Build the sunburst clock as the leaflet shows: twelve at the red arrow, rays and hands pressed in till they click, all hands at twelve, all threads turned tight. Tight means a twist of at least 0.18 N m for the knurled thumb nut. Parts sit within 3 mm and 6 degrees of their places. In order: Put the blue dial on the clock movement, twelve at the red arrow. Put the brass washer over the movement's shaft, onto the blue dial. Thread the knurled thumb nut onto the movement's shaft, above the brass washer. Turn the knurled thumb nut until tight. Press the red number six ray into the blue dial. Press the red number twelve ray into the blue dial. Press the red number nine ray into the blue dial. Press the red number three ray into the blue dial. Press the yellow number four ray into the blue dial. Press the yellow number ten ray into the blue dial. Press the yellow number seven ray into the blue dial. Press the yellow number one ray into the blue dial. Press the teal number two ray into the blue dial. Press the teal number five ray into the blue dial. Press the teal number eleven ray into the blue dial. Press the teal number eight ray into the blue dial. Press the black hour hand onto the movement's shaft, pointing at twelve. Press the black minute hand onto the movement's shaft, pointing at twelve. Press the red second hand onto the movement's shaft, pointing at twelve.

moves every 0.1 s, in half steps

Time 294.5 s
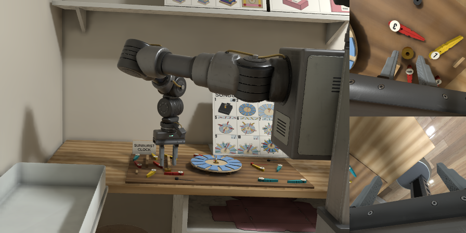C511 R682558603500600500589500455110e737473579 L499612607500600500404500470037e471513562

hold
hold
L500508500
L500518498
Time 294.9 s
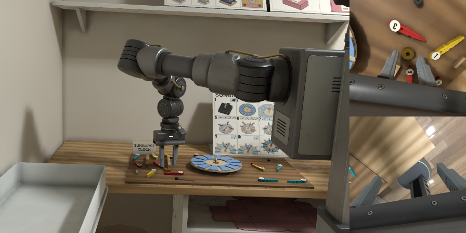C511 R683558603500600500589500455110e737473579 L499613607500600500404500470037e471514562

L500524498e498524500
L502524498e498524500
Le500518500
L500504500
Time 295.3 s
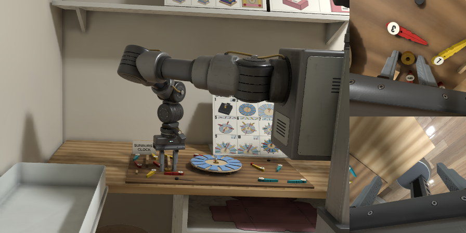C511 R682558603500600500589500455110e737473579 L499617607500600500404500470037e471518562

hold
hold
L500500500500502500481
hold
L500500500500500500500
